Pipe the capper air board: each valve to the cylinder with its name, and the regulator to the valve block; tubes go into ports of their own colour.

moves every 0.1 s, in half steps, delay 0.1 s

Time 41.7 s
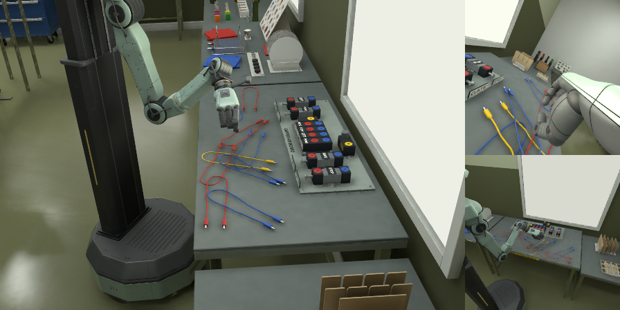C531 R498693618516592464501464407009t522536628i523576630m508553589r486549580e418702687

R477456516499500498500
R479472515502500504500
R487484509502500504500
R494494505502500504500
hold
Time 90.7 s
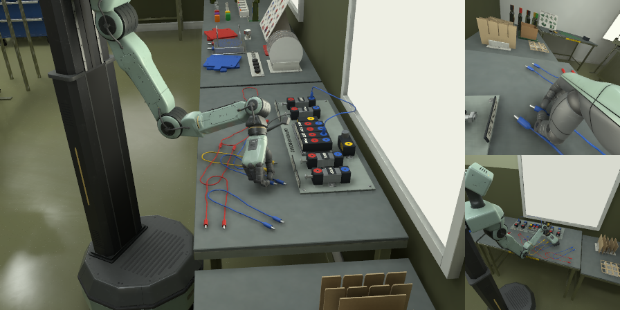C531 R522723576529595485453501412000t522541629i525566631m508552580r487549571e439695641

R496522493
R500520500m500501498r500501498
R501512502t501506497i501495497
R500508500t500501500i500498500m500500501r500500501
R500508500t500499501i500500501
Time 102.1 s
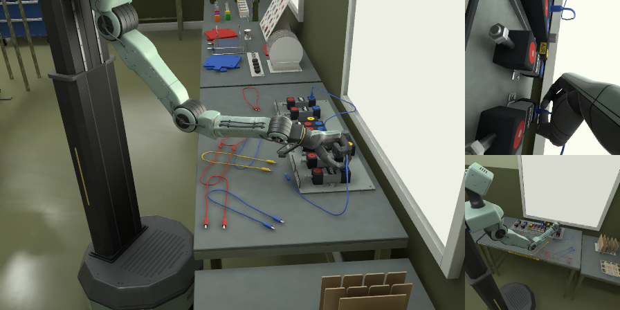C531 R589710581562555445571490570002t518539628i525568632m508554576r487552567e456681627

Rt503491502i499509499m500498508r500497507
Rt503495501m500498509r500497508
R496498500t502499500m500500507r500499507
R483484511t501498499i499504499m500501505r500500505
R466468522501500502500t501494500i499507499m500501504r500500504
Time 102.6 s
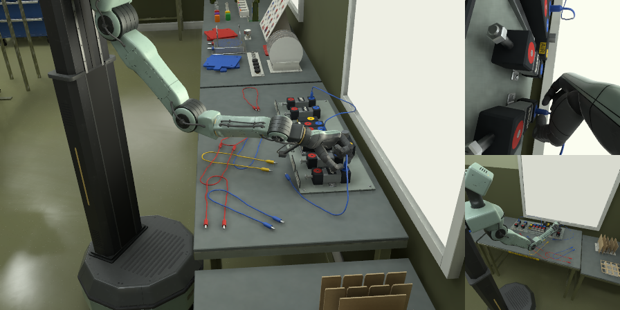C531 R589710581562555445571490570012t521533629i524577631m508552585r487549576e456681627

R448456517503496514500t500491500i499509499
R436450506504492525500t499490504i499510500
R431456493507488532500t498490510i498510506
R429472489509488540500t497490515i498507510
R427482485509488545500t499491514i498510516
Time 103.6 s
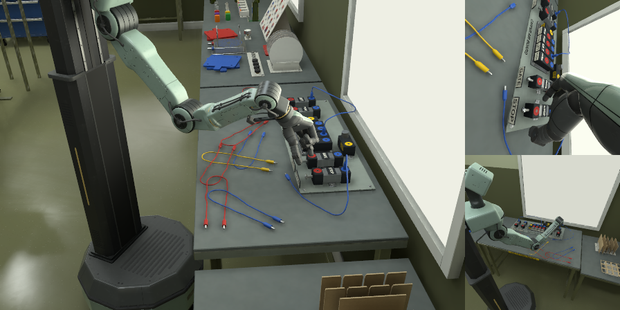C531 R550700581528589463552519583044t520513647i520600648m508553589r487549580e457676617

R465552493504494521500
R484542499501498511500t500499500
R496528500
R500530500501500502500
R500538500
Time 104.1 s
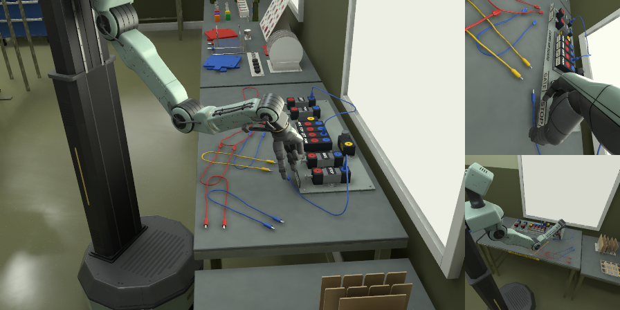C531 R540712579513594468543524587046t519511647i520601648m508553589r487549580e456676615

R500536500
R500526500
R493514499
R483506497
R473504496
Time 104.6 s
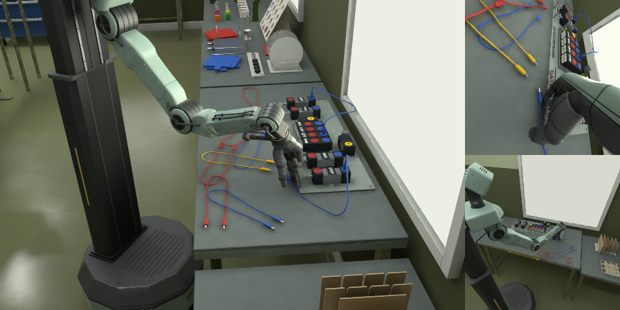C531 R540720579513594468543523587046t519511647i519600648m508553589r487549580e455677616

R463504494i501500501
R459504494
R457506495
R459506494
R461504493
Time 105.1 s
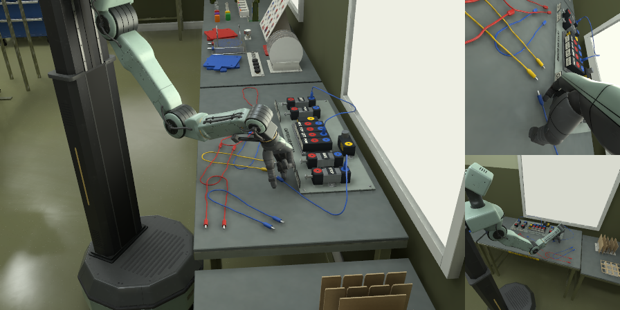C531 R531720578514594468543523587046t519511647i519601648m508553589r487549580e449682617

R473498496
R488490499i502499500
R497468499i501500500
R502450499
R502462499i499500500
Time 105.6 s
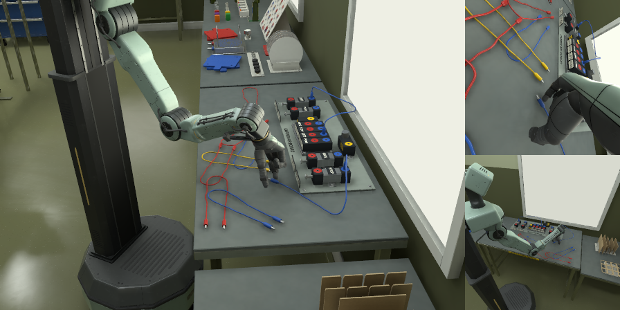C531 R525716577513594468543523587046t520511647i520600649m508553589r487549580e446684617

R500488500i499500500
hold
R500500500
R500500500i500499498
R511506499504504503500t500504494i500495492
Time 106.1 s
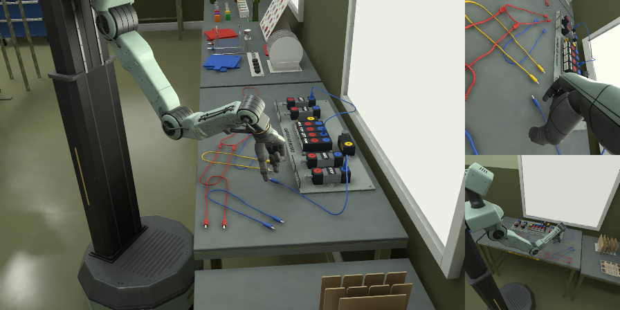C531 R525712577513594468543524587046t519511647i519601649m508553589r487549580e447683616

R526514498509508504500t501508487i501493487
R526514498522516513500t502510482i502491485
R519510497536526522500t502509487i502491490
R513506495540530525500t502509494i502491496
R509504495539530523500t500510498i501491499
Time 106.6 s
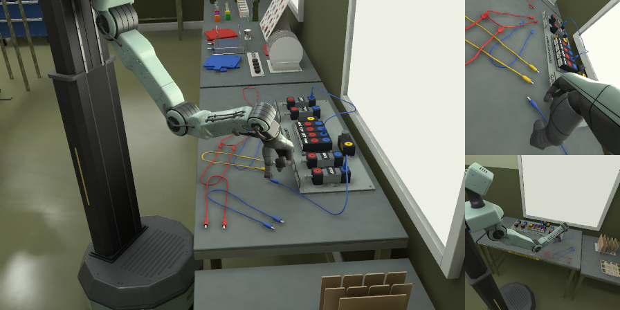C531 R530715578499599483552514584028t522523630i522588631m508553589r487549580e454675610

R507504496535528520500i501495500
R508506498531524518500t500504500i501495500
R508506498528522515500t501500500i500496500
R514508497519516511500t501500500i500497500
R519512497509508504500t500502500
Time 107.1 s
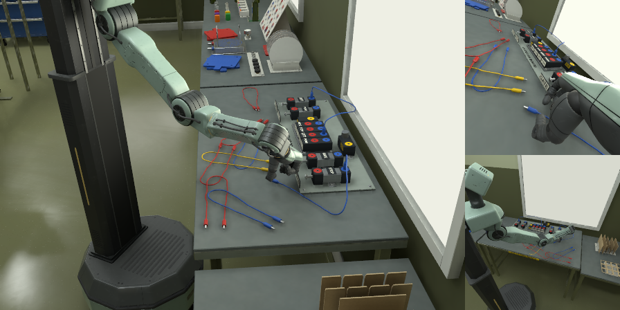C531 R531716578479596521571500570014t522532629i523578631m508553589r487549580e462657598

R516510501503502501500
R512506501500500500500t500502499i501496498m500500499r500500499
Rt500501500i500499500m499500500r500499500
Rt500501500i500499500r500499500
Ri500502501m500500501r500500501
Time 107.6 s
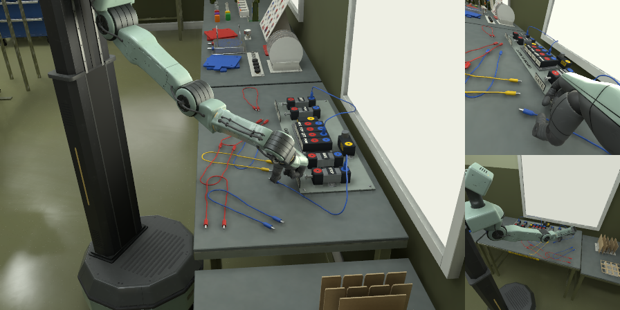C531 R535718578478595524573500569010t522535628i524575630m508553589r487548579e465651596

Rt500501500
hold
hold
hold
R487520514500502500500
R473538530
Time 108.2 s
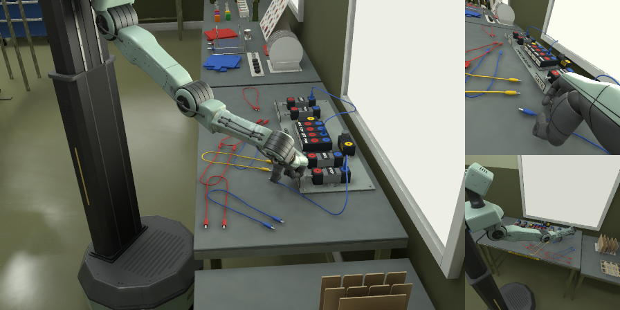C531 R534720579478595524573500568010t522536629i524577631m508553590r487548580e463655597

R473544530500502500500
R486542516
R496526505
hold
Rt500502500i500498500
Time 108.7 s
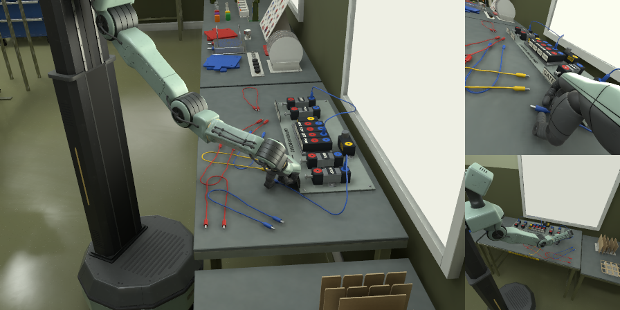C531 R530727583479595524574500567009t523536628i524577630m508553590r487548580e459664601

Rt499504500i500495500
hold
Rt499503501i500495501
Ri500495500
Ri501495500
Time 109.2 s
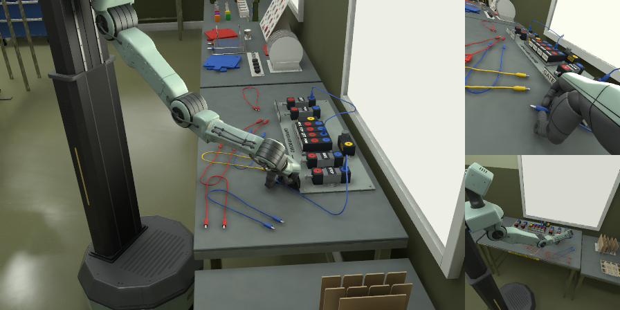C531 R530727583479595524574500567002t523540628i524571631m508553590r487548580e459664601

Rt500502500i501495500
Rt500499500i500499499
Rt500502499i500498498m500500498r500500498
Rt500504498i500496497m500499496r500500496
R500502500i501496498
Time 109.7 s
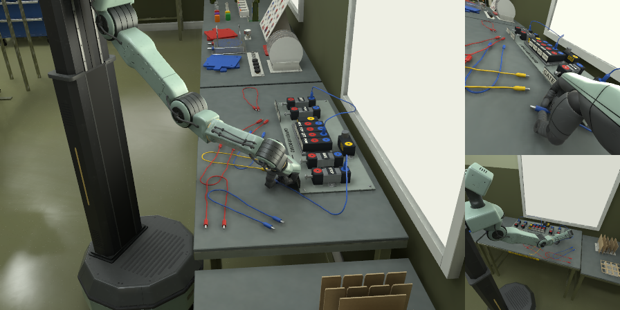C531 R530727583479595524574500567000t523541628i525568630m508553589r487548579e459664601

R500494500t500505499i501495498m500500496r500500496
R504484498m500500496r500500497
R510476493t500504499i500496499m500500496r500500497
R513470486t500502500i500498500m500500496r500500497
R515470481m500500497r500501497
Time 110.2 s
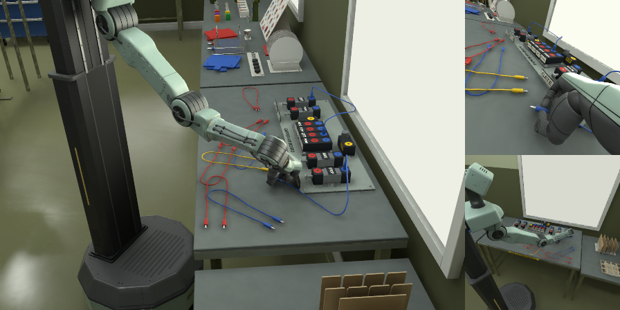C531 R531724582479595524574500567000t522541628i525567630m508552582r487548573e460662601

R515476481m500501498
R509488491m500501500r500502499
R502496499r500501500
hold
hold
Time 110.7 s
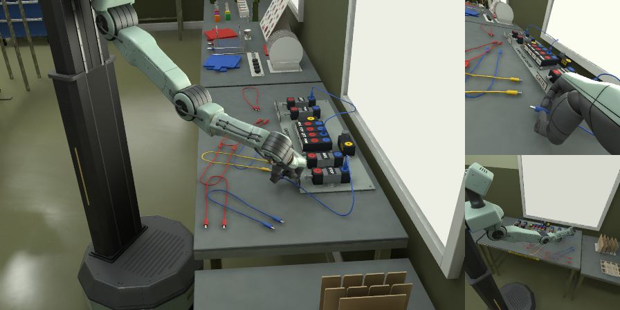C531 R534719579479595524574500567000t522541629i524567631m508553580r487550571e463656598

R498476501498500496500t501503498i501497498m500500501r500500501
R497450504496500493500t501506497i501495497m500500499r499500500
R496436505494500492500t501508496i501493496m500500498r500501498
R496430505493500490500t501509496i501491496m500501497r500501497
R497426504492500488500t501511494i502490494m500501497
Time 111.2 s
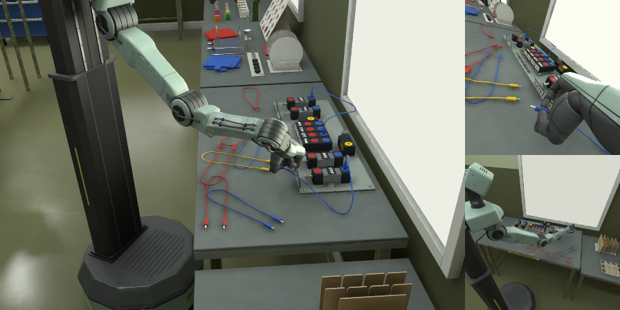C531 R533706580485597519574498567000t522542628i525566630m508553578r486551569e459663601

R498412501490500485500t502513494i503489494
R502394499487500480500t502515493i503487493r500500499
R506386495484500477500t502515492i502487492m500500499
R514388488482500478500i498487492
R531396500484500477500
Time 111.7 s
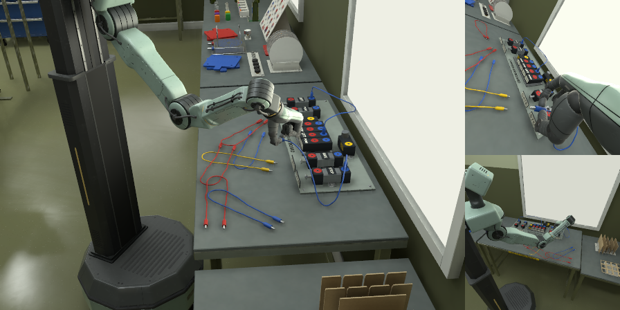C531 R535681578503600507573494568000t522542628i527566630m508554576r486551568e457665602

R550410519485502476500
R565428543485502476500
R574444561485500474500
R576456574485502474500
R576462578485502476500
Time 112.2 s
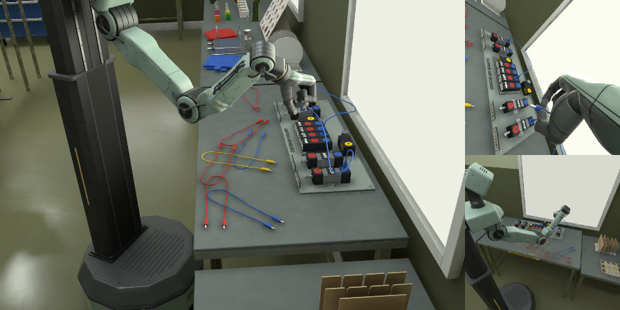C531 R552660588525596492572487568000t522542628i526566630m508554576r486551568e464662605

R576468578485502476500
R575474581487502475500
R574478583488502477500
R576480583486502478500t504515492
R577486584487504480500
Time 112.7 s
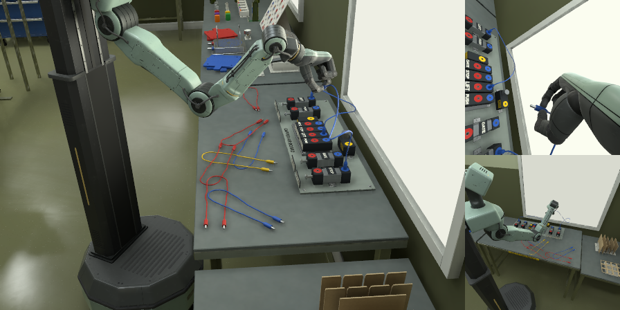C531 R574652610545587479570480569000t522542628i526566630m508554576r486551568e472664621

R576492587488504481500
R574502588486504482500
R571514587487502484500
R566534585488502486500
R559554580486504487500
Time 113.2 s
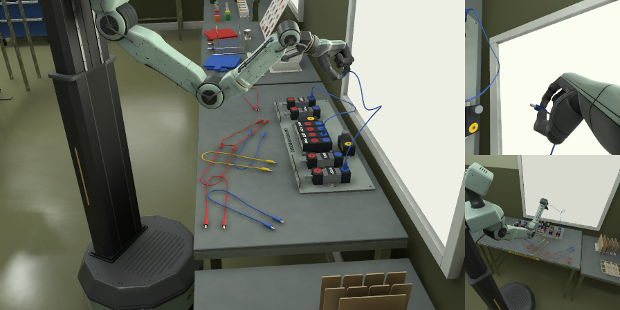C531 R595651633556576468569478569000t524542628i526566630m508554576r486551568e477664638

R542582564486504489500
R522602547487502493500
R502612535488502495500
R486614530488502495500
R454588528487502497500i501488493r500501499
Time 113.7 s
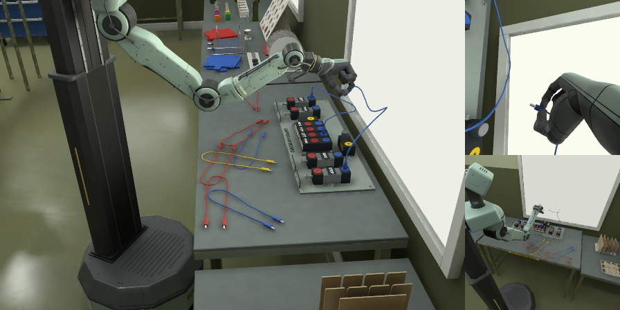C531 R603676648560568458570481569000t524542628i526566630m508554576r486551568e472673651

R423554526489502501500t502510495i500492496m500500499
R417546518490502503500
R428560508491502505500t502511494i499491495
R456568502494500505500t502513493i501489494
R485568501496500506500t502515492i502488493m500500501
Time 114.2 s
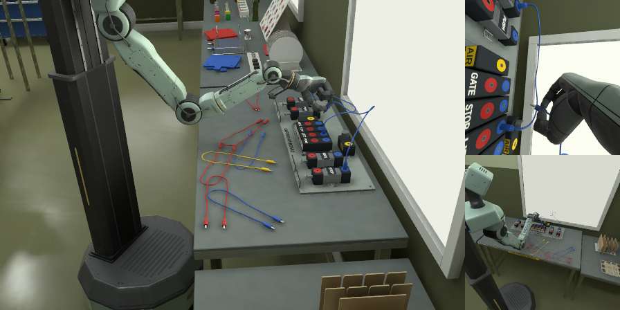C531 R584695653559564451570489570000t524542628i525566631m508554575r486552567e451690656

R497552499499500507500
R500530500t501510495i501492496m500501500
R499514498499500503500t501508496i501494497m500500499
Rt501506497i501496498
R500500500i501495497
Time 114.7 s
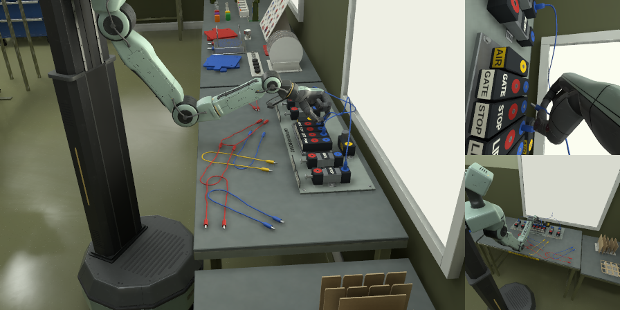C531 R583703652557566450571492570000t524542628i525567631m508554575r486552567e450690656

Rm500500501
hold
hold
hold
R498510496486502487500
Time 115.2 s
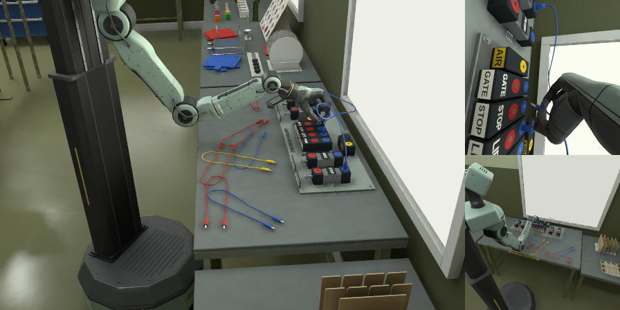C531 R583703653557566450571492570000t524542628i525567631m508554576r486552567e450690656

R496520493477504476500t500505498
R495522498482502482500i501495497
R496514502
R497508504t500504498i500496498
R497504504
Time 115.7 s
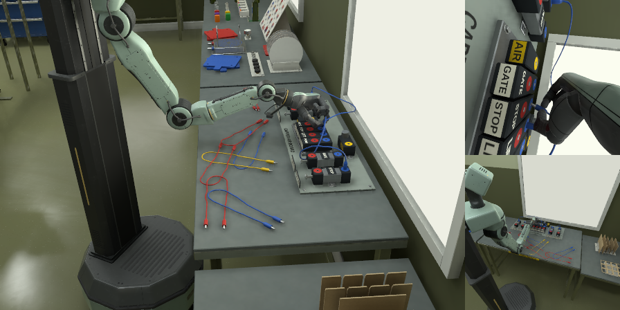C531 R583706651563552442571492570000t524542628i525567631m508554576r486552567e444694658

R495502507i501496498
R494500510t501505497i501495497
R494500510t501506497i501494497
R493502508t501508496i501493496
Rt502509496
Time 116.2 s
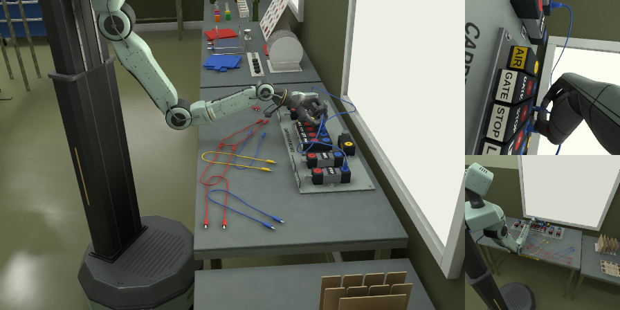C531 R581706654563552442571492570000t523542628i525567631m508554576r486552567e442694658

R498502505t502510495i502491495
hold
Rt502511495i502490495
hold
hold
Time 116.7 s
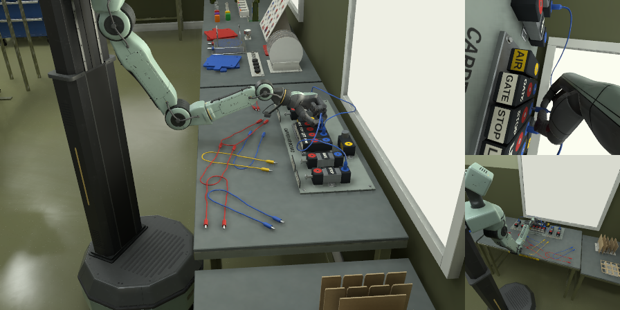C531 R581706654563552442571492570000t523542628i525567631m508554576r486552567e442695658

hold
R502500499503500501500t503518491i503484490m500499501r500499501
R501502497504500503500t505527484i506476483
R501508497504500503500t505527483i506475482
R499514498503500501500t505528482i506474480
R497524499505500497500m500501499
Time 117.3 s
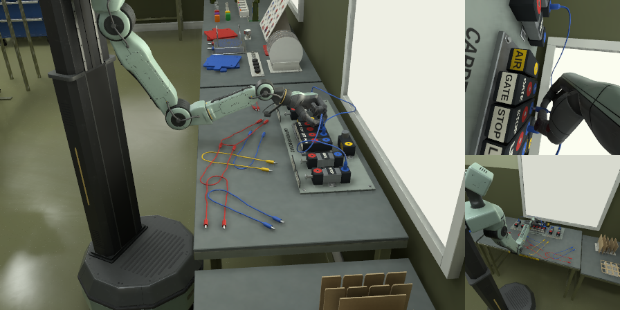C531 R581707654562554443571492570000t523543628i524567631m508553577r486551568e442694658

R495536498506500495500
R495542498506500495500
R495550498505500497500t505527483i507473480
R496548497
R497536499500500504500
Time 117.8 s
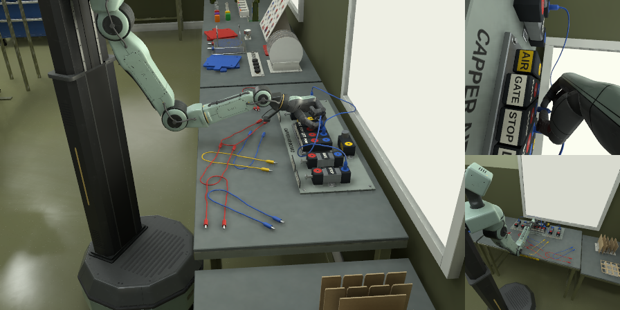C531 R581710654566553446570484569000t519544628i524567632m508554576r486551568e439696657

R500510500496500509500
R503494501492500511500
R503492501493500508500
Rt506525484i506474480r500501499
hold
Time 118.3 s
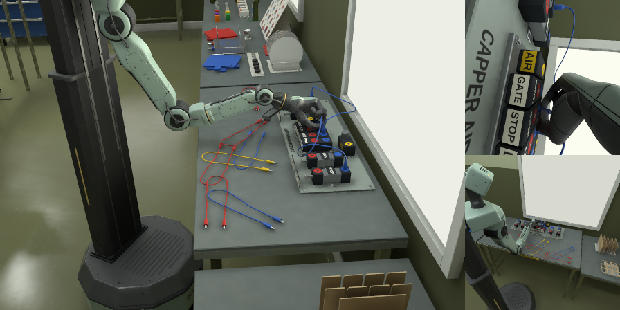C531 R581711654562555444571491570000t520544628i524567632m508554576r486551568e441695658

R500494500t506527482i506473479
Ri506473479
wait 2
R500494500
Rt504521487i504479485
Rt501508497i501492496
Rt500499500i499500500
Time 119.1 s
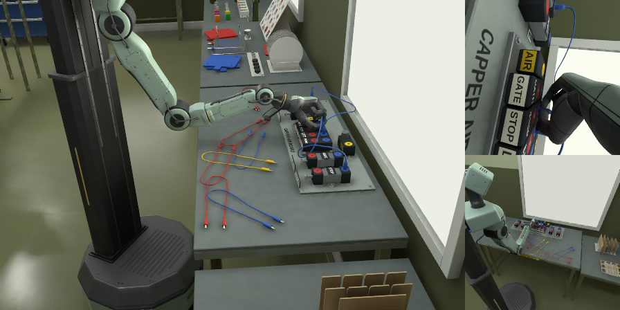C531 R581711654562554444571491570000t520543628i525567632m508554576r486552567e441695658

Ri500501500
hold
Rt499500499i500501500
Rt500497500i500503500
Rt500493500i499509499m500499504r500498504
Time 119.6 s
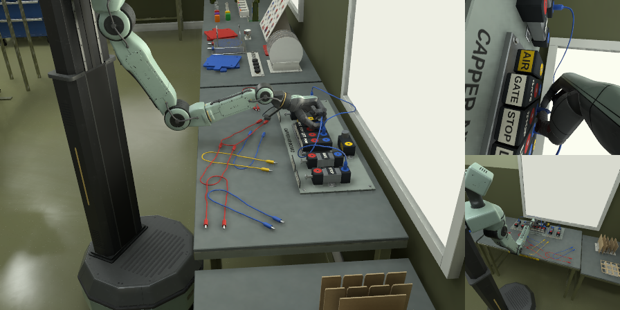C531 R581710654563554444571491570002t520541629i525569632m508554576r486552567e441695658

Rt501491500i499511498m500498508r500497507
Rt501495500i499506499m500498509r500497509
R496498502t501499500m500499508r500499507
R484484513t501501500m500500506r500499505
R472464525502502499500r500500503
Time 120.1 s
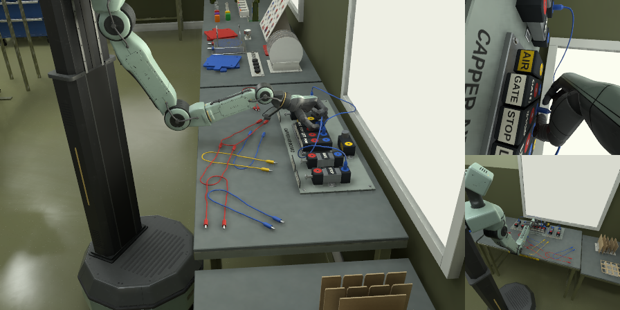C531 R580709655562554444571491570012t522534629i523578631m508552587r487549578e440695658

R464434525514514497500r500500502
R457412517527528495500
R447416511534538496500
R438430511540542495500
R429452516543546496500
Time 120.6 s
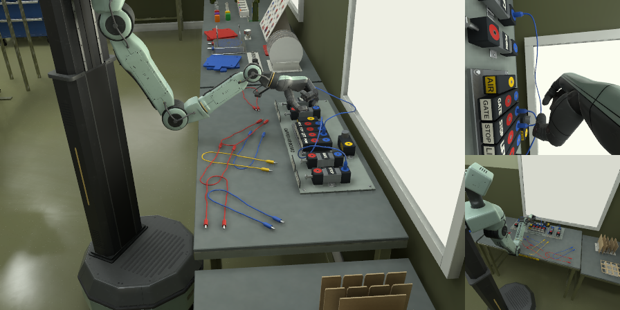C531 R566689660551567445585473545011t522534629i523578631m508552589r487549579e437697662

R421474518545548495500
R421490520545548495500
R421500522545548495500
R424506523545548495500
R426512527545548495500
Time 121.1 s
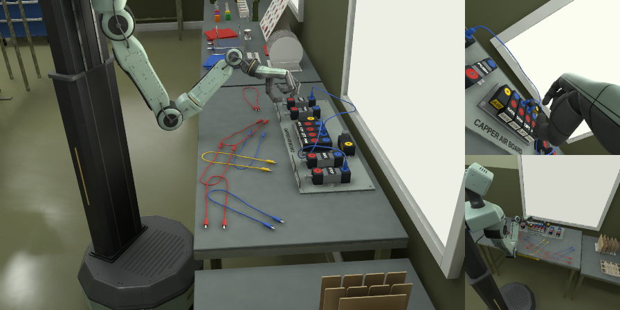C531 R544687666533586460591460490011t522534629i523578631m508552589r487549579e430699666

R431518533544548498500
R434524538544548498500
R440532544545548495500
R442538550545548495500
R448546556546548497500
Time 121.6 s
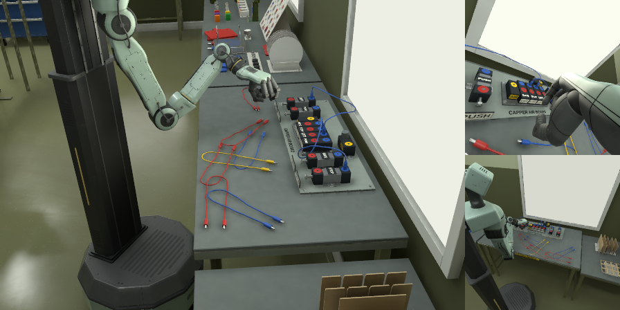C531 R527694677527595484575469441011t522534629i523578631m508552589r487549579e425700669

R453554562544546498500
R457562565541542497500
R459570561537538497500
R471568540527528500500
R489558514516516501500
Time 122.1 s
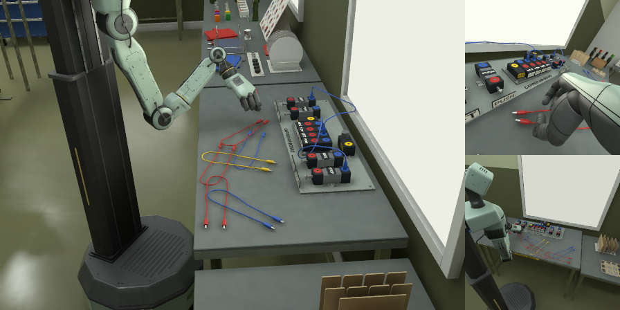C531 R515710694530595510544495410011t522534629i523578631m508552589r487549579e420701671

R500542500
R504526494503500501500
R503512496
R502502499
hold
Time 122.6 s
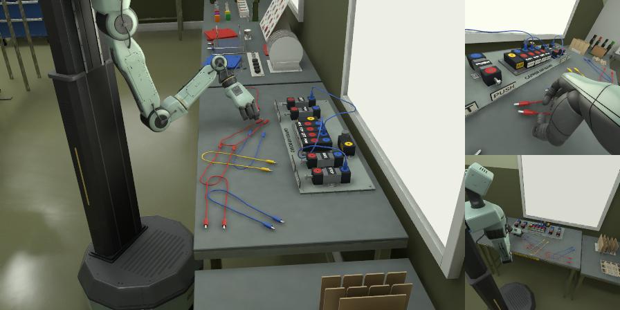C531 R515718694530594513540500408011t522534629i523578631m508552589r487549579e417702669

hold
R522520511500506500500
R540542522500510500500
R533546517
R515536508500502500500
R503518501
